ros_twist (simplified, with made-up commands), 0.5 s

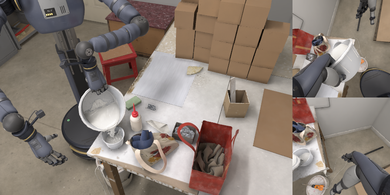R 658 -162 138, -32 43 -84, 94 10 -31, 96, tips 15 -12 123, 21 106 124, 4 106 125, -13 107 122, -28 104 102. L 472 56 232, -46 -2 -89, -88 -8 46, 0, tips 15 -36 124, 20 -48 125, 5 -50 124, -12 -54 122, -28 -67 109. Camera 1335 23 1023, -65 22 -73, 37 93 -5

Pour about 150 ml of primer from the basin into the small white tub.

right_twist: {linear: {x: 0.000, y: 0.000, z: 0.000}, angular: {x: 0.00, y: 0.00, z: 0.00}}
right_gripper: {position: 0.096}
right_thumb: {thumb_x: 0.000, thumb_y: 0.000, thumb_z: 0.000}
right_index: {index_x: 0.000, index_y: 0.000, index_z: 0.000}
right_middle: {middle_x: 0.000, middle_y: 0.000, middle_z: 0.000}
right_ring: {ring_x: 0.000, ring_y: 0.000, ring_z: 0.000}
right_little: {little_x: 0.000, little_y: 0.000, little_z: 0.000}
left_twist: {linear: {x: 0.000, y: 0.002, z: 0.001}, angular: {x: -0.01, y: 0.01, z: 0.00}}
left_gripper: {position: 0.000}
left_thumb: {thumb_x: 0.000, thumb_y: 0.000, thumb_z: 0.000}
left_index: {index_x: 0.000, index_y: 0.000, index_z: 0.000}
left_middle: {middle_x: 0.000, middle_y: 0.000, middle_z: 0.000}
left_ring: {ring_x: 0.000, ring_y: 0.000, ring_z: 0.000}
left_little: {little_x: 0.000, little_y: 0.000, little_z: 0.000}
